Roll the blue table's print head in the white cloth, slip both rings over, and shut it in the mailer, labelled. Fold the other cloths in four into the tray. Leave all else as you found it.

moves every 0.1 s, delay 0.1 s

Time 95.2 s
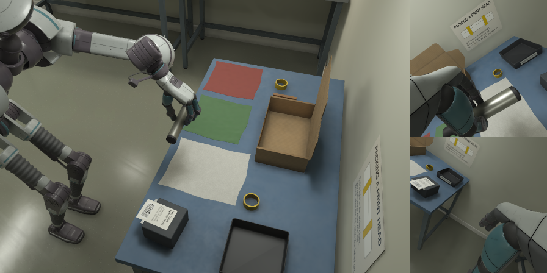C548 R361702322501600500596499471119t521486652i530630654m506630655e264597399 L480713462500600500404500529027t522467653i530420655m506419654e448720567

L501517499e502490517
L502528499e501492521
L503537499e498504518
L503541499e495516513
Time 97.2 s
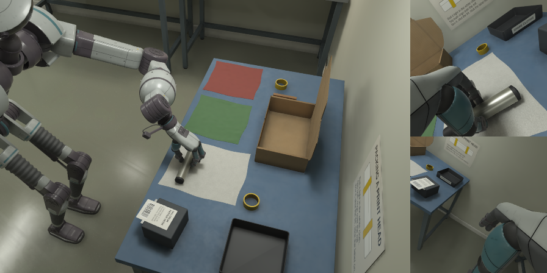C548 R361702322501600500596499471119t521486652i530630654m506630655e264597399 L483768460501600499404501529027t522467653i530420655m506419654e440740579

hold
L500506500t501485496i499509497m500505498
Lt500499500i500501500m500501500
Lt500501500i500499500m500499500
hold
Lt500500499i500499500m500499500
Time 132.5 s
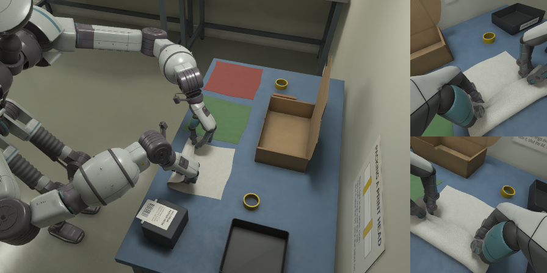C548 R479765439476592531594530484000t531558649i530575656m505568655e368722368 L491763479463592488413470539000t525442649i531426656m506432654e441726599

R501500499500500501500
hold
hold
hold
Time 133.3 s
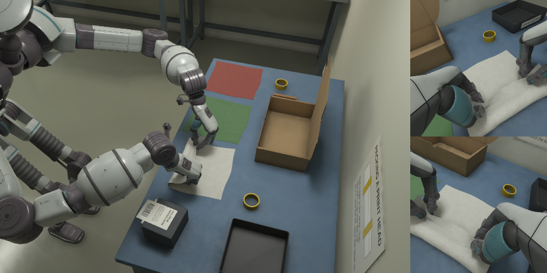C548 R479765438475592531594531484000t531558649i530575656m505568655e369722368 L492763479462592488413469539000t525446651i530423656m506428654e441726598

Li500493500m500492500
Li500493499m500491500
Li500493499m500490501
Li500493499m500489501
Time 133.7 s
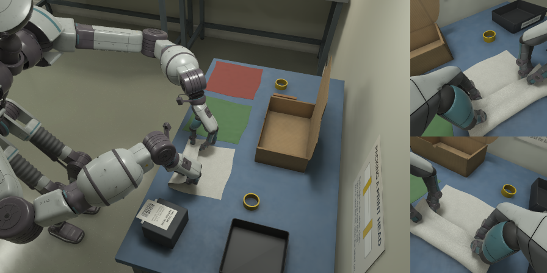C548 R479765438475592531594531484000t531558649i530575656m505568655e369722368 L492763479462592488413469539018t524454653i530414655m506417653e441726598

Li500491499m500489501
Li500490500m500489501
hold
Li500496500m500496500
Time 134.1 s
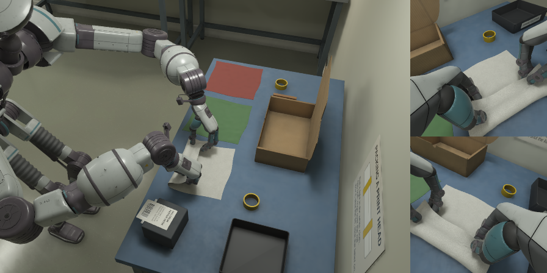C548 R479765438475592531594531484000t531558649i530575656m505568655e369722368 L492763479462592488413469539031t524454653i530403655m506403655e441726598

hold
hold
hold
Rt498487505i500509500m501509499
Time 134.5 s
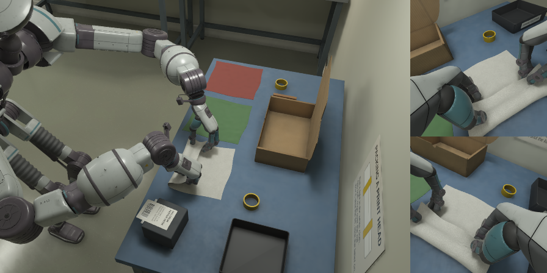C548 R479765438475592531594531484000t531558649i530575656m505568655e369722368 L492763479462592488413469539033t524454653i530401655m506401655e441726598

hold
Rm501509499
Ri500508499m500510499
Rt497496501i500508499m500511500
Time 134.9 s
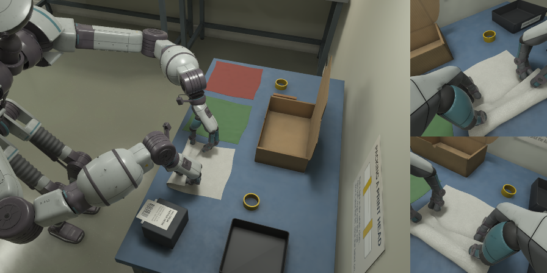C548 R479765438475592531594531484013t530547654i530584656m506578654e369722368 L492763479462592488413469539033t524454653i530401655m506401655e441726598

Rt495495501i500508499m500512501
Rt493494500i500511499m500514501
Rt492495500m499512501
Rt493498499
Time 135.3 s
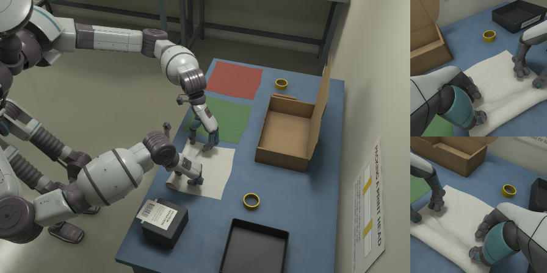C548 R479765438475592531594531484032t525542654i530595655m506594654e369722368 L492763479462592488413469539033t524454653i530401655m506401655e441726598

Rt501502500i500502500
Rt506504500m500501500
Rt507503500
Rt505502500
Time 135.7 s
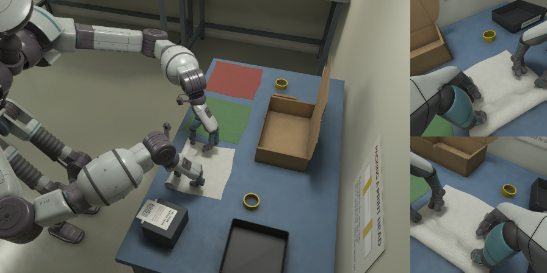C548 R479765438475592531594531484035t525544654i530599655m505599655e369722368 L492763479462592488413469539033t524454653i530401655m506401655e441726598

hold
R500498500500500499500 L500498500
R501496500 L501496500499500499500
R502492500499500498500 L502491500499500498500
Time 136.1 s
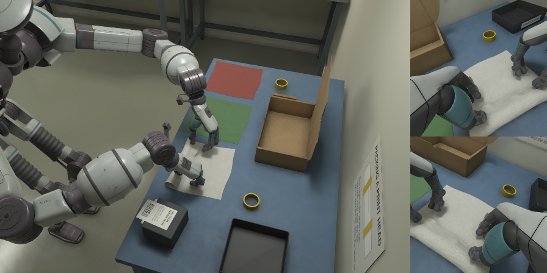C548 R480765438476592531594530484034t528545654i530599655m506599655e369722368 L492762479463592488413470539033t524454653i530401655m506401655e441726599

R502487500499500496500 L503488500499500496500
R500484500498500493500 L503485500498502495500
R497483501497500491500 L502485500497504494500
R493485503496500489500e486494489 L502485500497505493500
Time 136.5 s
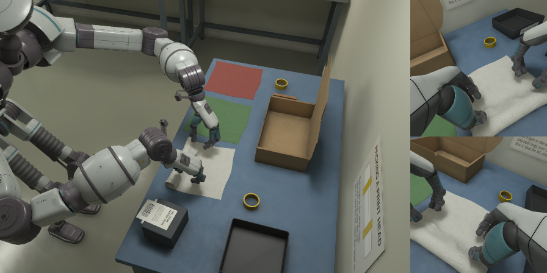C548 R480759438483594528596522483034t528545654i530599655m506599655e367720366 L493757479468594486412476542033t524454653i530401655m506401655e441725600

R490486505495499487500 L501487501497507491500
R488488505495499485500 L501490501497508491500
R487490506495500485500 L500491502497509491500
R487491505495500485500 L500492502497508491500
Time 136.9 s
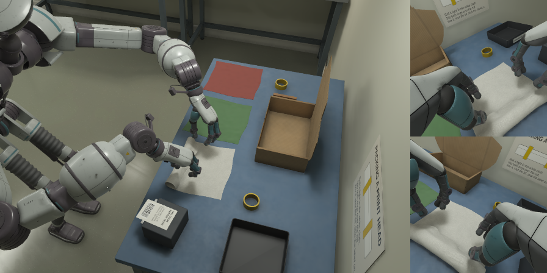C548 R477754440502598521598502482034t528545654i530599655m506599655e360720361 L494753479479597486415489552033t524454653i530401655m506401655e440724604

R488491505495500486500 L500492502497508491500e496498513
R490492504496500489500 L500494501497506493500e497498510
R493494503497499492500 L501494501498504495500
R497497502498499495500 L500497500498503498500
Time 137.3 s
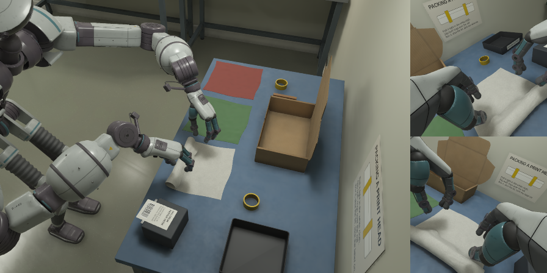C548 R473751441518597515597484483034t528545654i530599655m506599655e354721359 L494750480487598484419499559033t524454653i530401655m506401655e439723608

R499500501
L501501500500500500500
hold
L500500500
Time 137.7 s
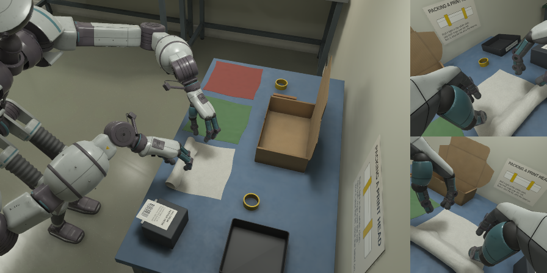C548 R473751441520597514597483483034t528545654i530599655m506599655e353722358 L495750480488598483420500560033t524454653i530401655m506401655e438724608

Rt501501500i500501500
Rt512508499i501513500m500505501
Rt541525488i503540493m500525502
Rt553545470i505557482m500553496
Rt540559453i506559468m501574478
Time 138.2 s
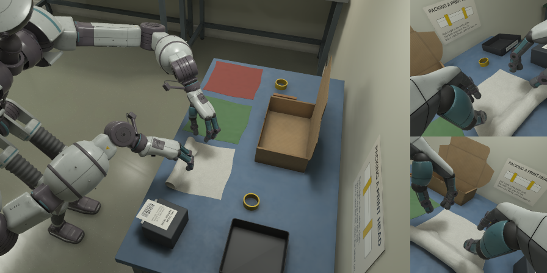C548 R473751441520597514597483483044t569568643i533638648m505627657e353722358 L494750480488598483420500560033t524454653i530401655m506401655e438724608

Rt509558449i504536475m501556476
Rt489540465i503518484
Rt485520484i501507492m500512488
Rt490507497m500509491
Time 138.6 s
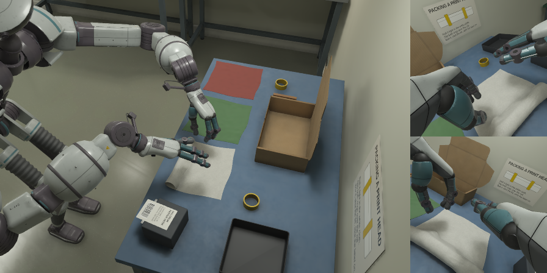C548 R473751441520597514597483483033t577626592i537675622m506683632e353722358 L494750480488598483420500560033t524454653i530401655m506401655e438724608

Rt522487501
Rt527485497
Rt531482494
Rt529480491
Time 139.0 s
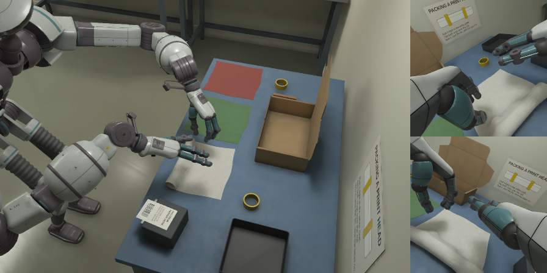C548 R473751441520597514597483483050t600613589i537677619m506690626e353722358 L494750480488598483420500560033t524454653i530401655m506401655e438724608

Rt527477491
Rt524475491
Rt521473490
Rt519470488
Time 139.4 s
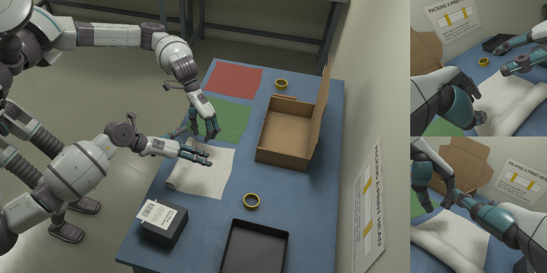C548 R473751441520597514597483483079t632584578i537677619m506690626e353722358 L494750479488598483420500560033t524454653i530401655m506401655e438724608

Rt517469487
Rt514469486
Rt511469484
Rt507468485
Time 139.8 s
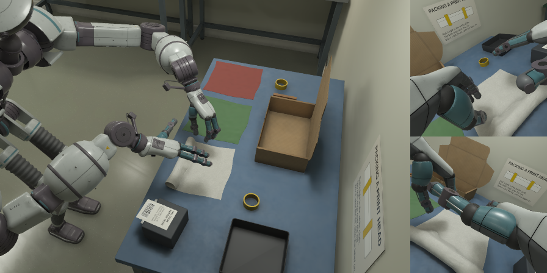C548 R473751441520597514597483483117t651546561i537677619m506690626e353722358 L494750479488598483420500560033t524454653i530401655m506401655e438724608

Rt504467484
Rt500467484
R499501500500501500500t499475487 L500500500500501500500t497519500i500510500m500510500
R498503501499501499500 L501500499500504499500t497523500i500506500m500506500
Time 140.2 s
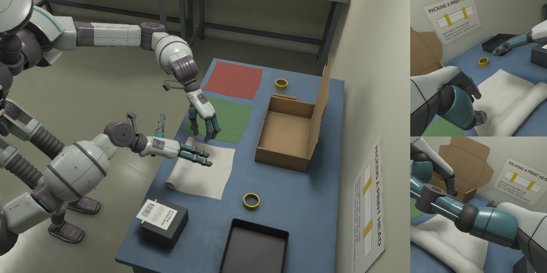C548 R473751441520597514597483483119t655507542i537677619m506690626e353722358 L494750479488598483420500560034t524458654i530403655m506403655e438724608

R495506503497502497500 L502500497501507499500t498523500i500501500m500501500
R492509505496503496500e498504500 L504500495501511498500t499516500i500493500m500493500
R490512506495504495500 L504500494502514497500t500512500i500490500m500490500
R489514507494504495500 L505500494502516497500t500511500i500489500m500489500
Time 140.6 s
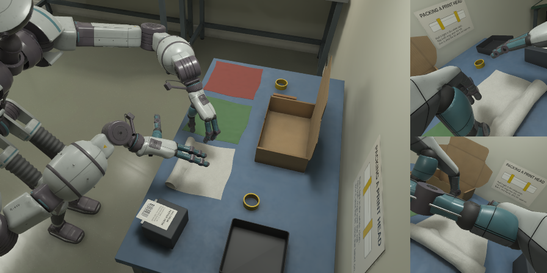C548 R470754442525596509595477480119t654501539i537677619m506690626e353723359 L496750478488598487429501571062t521483654i530401655m506401655e439723606

R489515507494505494500 L505500493502517497500t500511500i500489500m500489500
R489515508494505494500 L506500493502517497500t500512500i500489500m500489500
R488515508494505494500 L506500493502516496500t500512500i500489500m500489500
R488515507493505494500 L505500493502516496500t500512500i500489500m500489500
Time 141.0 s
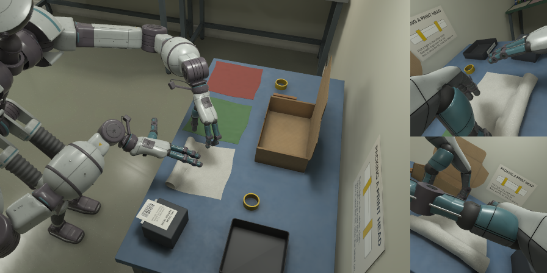C548 R466760445533594499591467476119t654501539i537677619m506690626e352730360 L498750476490599492448502585091t521498654i530386655m506387655e441723601

R488515508493504494500 L504500493502517497500e506495486
R489514509494504494500e504512507 L504501492502517497500
R490515511496503495500 L503501491502517497500
R492515512497502496500 L500502489501517497500
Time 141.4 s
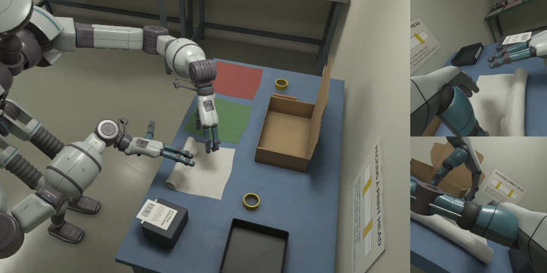C548 R462765448541591489587458474119t654501539i537677619m506690626e353735363 L500750473494600497469501595106t521506654i530379655m506379655e444721595

R492515514497501496500 L498502487501517498500
R493515516498501496500 L497503486500517498500
R493516517498500496500 L497503486500517498500
R494515516499500496500 L497504487500517497500
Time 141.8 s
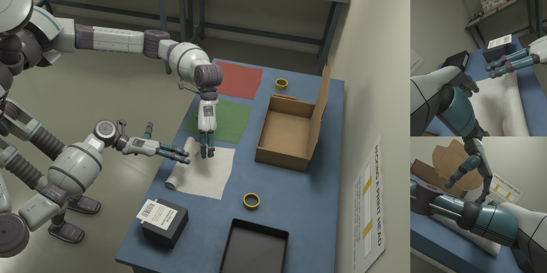C548 R459772454546588486584452474119t654501539i537677619m506690626e355742367 L499751467496600499493501600106t521506654i530379655m506379655e445722587

R493515517499500496500e503513509 L497503486500516498500
R493515517499500496500 L496504485500516498500
R495515515499500496500 L497507486501514498500
R498515514499500497500 L496514487501512498500
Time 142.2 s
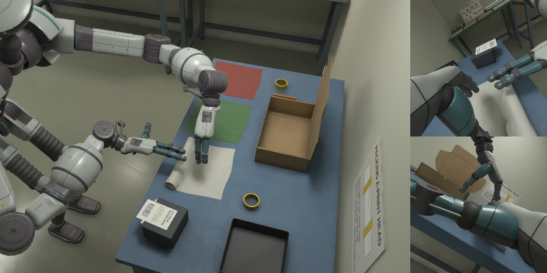C548 R457777460550585485581447475119t654501539i537677619m506690626e356748371 L498753462499600499515501599106t521506654i530379655m506379655e447722579

R501514512 L496519488500508499500
R503512510 L496523489e499508492
R504510508 L496522491
R504507506 L497517493
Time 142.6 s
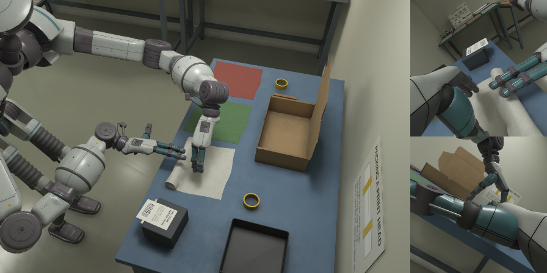C548 R458782465552584484580446475119t654501539i537677619m506690626e357752375 L496761457500600500522500597106t521506654i530379655m506379655e446725574

R502504503e503499502 L498510496
hold
R500500500 L500501500
hold
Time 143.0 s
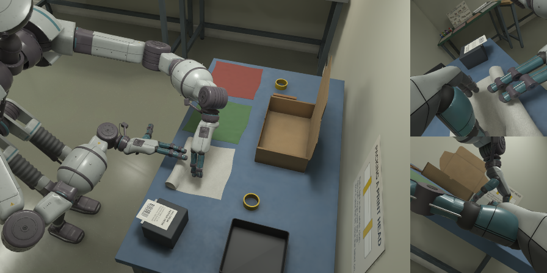C548 R458783465552584484580446475119t654501539i537677619m506690626e358752376 L496764456500600499522501598106t521506654i530379655m506379655e446727574

hold
R500501500500499499500 L499501500
R500502501501499499500 L499503501500501500500
R500504502503500499500 L498505501
R500505502504500499500 L497507501500502500500
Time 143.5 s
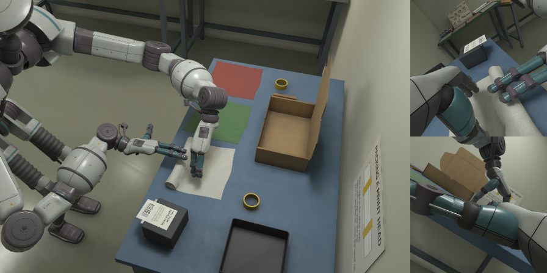C548 R459784466553584485580445475119t654501539i537677619m506690626e357753376 L495765456500600499523501597106t521506654i530379655m506379655e446727574

R500506502503500499500 L496508501500502500500
R500506502503500499500 L496508501500502500500
R500506502 L495507501
R500506501 L494507502
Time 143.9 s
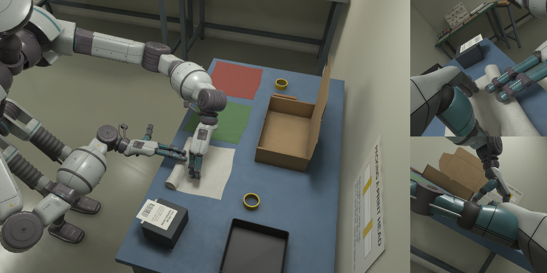C548 R459786467553584489579446473119t654501539i537677619m506690626e356755376 L494768457500600499525501597106t521506654i530379655m506379655e445729574

R500505501501500500500 L495505502
R500504500 L497503501
hold
L499501500
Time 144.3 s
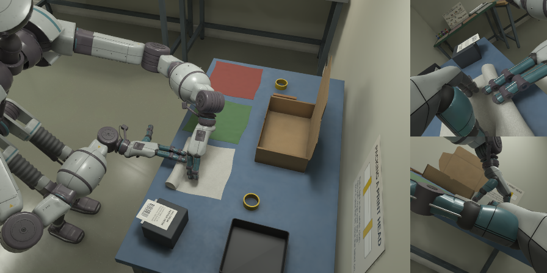C548 R459788467554584490579446472119t654501539i537677619m506690626e355756376 L492769457500600499525501597106t521506654i530379655m506379655e445730576

hold
L500500500
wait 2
L499500500
R500501500 L498500501
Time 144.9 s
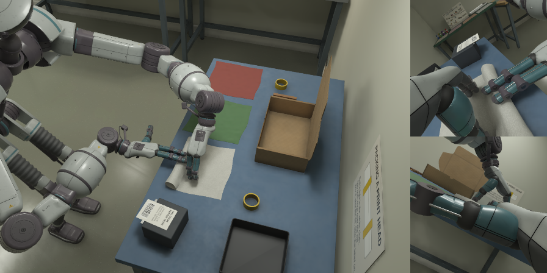C548 R459788467554584490579446472119t654501539i537677619m506690626e355756376 L492770457500600499525501597106t521506654i530379655m506379655e445730576

R500502501 L496501502
R500503501 L495501502
L494500502
L494500502
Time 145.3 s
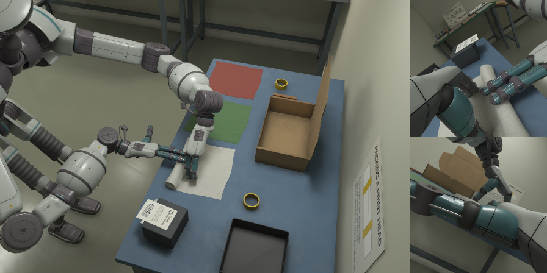C548 R459789467554584490579446472119t654501539i537678618m506691625e355756376 L490770458500600499525501597106t521506654i530379655m506379655e444731577

Rm500499501 L494500502
L494500502
L494500501
L494500501
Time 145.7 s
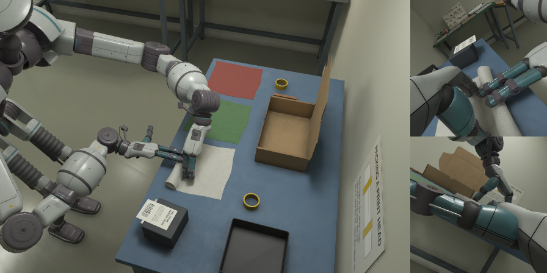C548 R459789467554584490579445472119t654501539i537678618m506690625e355756376 L488770459500600499525501597106t521506654i530379655m506379655e444732579

L495501501
L496500501
Lt500498501i500502501m500501500
Lt500492501i500506501m500503500
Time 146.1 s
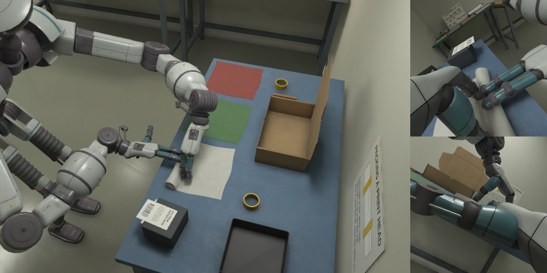C548 R458789467554584490579445472119t654501539i537678618m506690625e355756376 L486770459500600499525501597106t521506654i530379655m506379655e443732580

Lt501487502i500509501m500505500
Lt501484502i500511501m500506500
Lt500490501
Lt500498499i500502500
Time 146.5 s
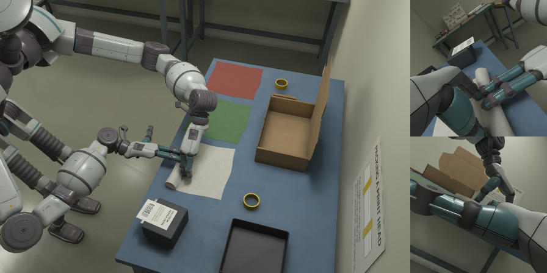C548 R458789467554584490579445472119t654501539i537678618m506690625e355756376 L486770459500600499525501597083t522491656i530390656m506385655e443732580

Lt500504499i500498500
Lt500507498i500496499m500499500
Lt500506499
Lt500505499i500497499
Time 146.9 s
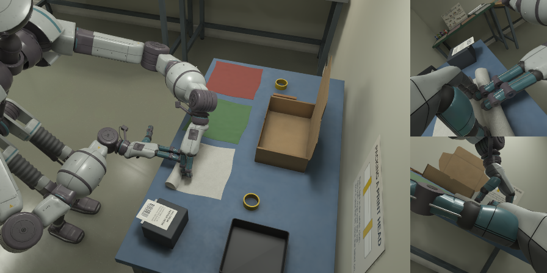C548 R458789467554584490579445472119t654501539i537678618m506690625e355756376 L486770459500600499525501597086t521494655i530388656m506386655e443732580

Lt500504499
R501501499 L501500500t500504499i500498499
R503501499 L502499500
R505501498 L503499499m500501500
